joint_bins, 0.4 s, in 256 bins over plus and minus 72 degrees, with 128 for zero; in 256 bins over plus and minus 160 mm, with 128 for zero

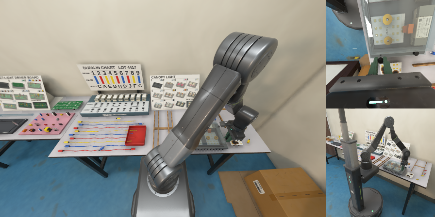R joints 55 40 96 0 44 34, 264 -410 86, 0 1 -100, 100 0 0, 14. Torso joints 465. Base. Head 0 45. Camera -88 -2 709, 71 0 -71, 0 -100 0

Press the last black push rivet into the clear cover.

128 130 129 128 125 128 16 128 128 128 128 128 128
